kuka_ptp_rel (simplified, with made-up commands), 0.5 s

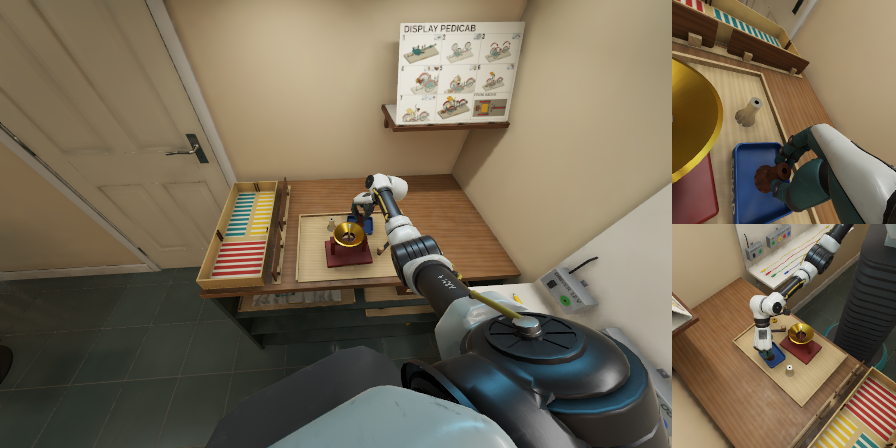R joints 41 22 47 41 -62 -45, 604 -393 884, 0 0 -100, 91 41 0, 18, tips 15 30 124, 23 63 126, 6 63 125, -10 43 56, -22 42 51. Torso joints 450. Camera 64 -38 1551, 61 -27 -74, -41 -91 0

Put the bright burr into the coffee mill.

PTP_REL {A1 0.04, A2 -0.01, A3 -0.07, A4 0.00, A5 0.02, A6 -0.03}
GRIP(32.3)
SET_thumb({thumb_x -0.2, thumb_y -6.0, thumb_z 0.2})
SET_index({index_x 0.1, index_y 5.5, index_z 0.1})
SET_middle({middle_x 0.0, middle_y 5.9, middle_z 0.0})
SET_ring({ring_x 0.2, ring_y -1.6, ring_z 6.7})
SET_little({little_x 0.0, little_y -1.4, little_z 5.5})
